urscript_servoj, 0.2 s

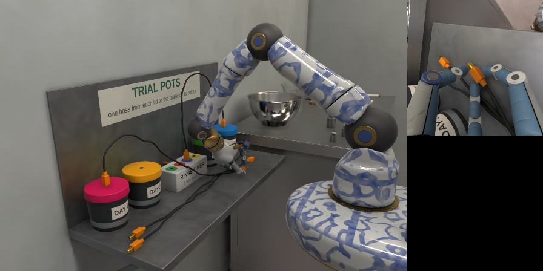R joints 6 48 6 101 -54 64 -32, 471 -179 22, -25 -67 -70, 25 65 -71, 27, tips 0 -22 147, 18 11 147, -19 11 147. Torso joints 534. Base. Camera 1 855 484, 49 -82 -29, -86 -51 -2
servoj([0.1022, 0.8333, 0.1025, 1.7595, -0.9398, 1.1251, -0.5503])
rq_move(206)
set_thumb([0.000, -0.022, 0.147])
set_index([0.018, 0.011, 0.147])
set_middle([-0.019, 0.011, 0.147])
set_torso([0.534])
set_base([0.000, 0.000, 0.0000])

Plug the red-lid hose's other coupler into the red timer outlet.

servoj([0.1029, 0.8398, 0.1013, 1.7541, -0.9410, 1.1226, -0.5504])
rq_move(230)
set_thumb([0.000, -0.017, 0.145])
set_index([0.012, 0.007, 0.144])
set_middle([-0.013, 0.007, 0.145])
set_base([0.000, 0.000, 0.0003])
